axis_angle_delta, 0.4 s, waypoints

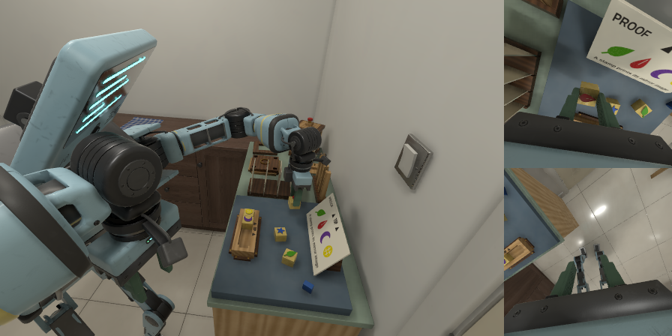R 404 -59 261, 0 0 -100, 0 -100 0, 46. L 513 415 123, 1 0 -100, 50 -87 1, 32. Base. Camera 632 -199 617, -35 77 -53, 90 44 4

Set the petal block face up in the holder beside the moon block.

right position: 0.0 0.0 0.0
left position: -4.5 -6.6 0.4; rotation: -0.02 0.01 1.00 35.4; gripper: 2.8
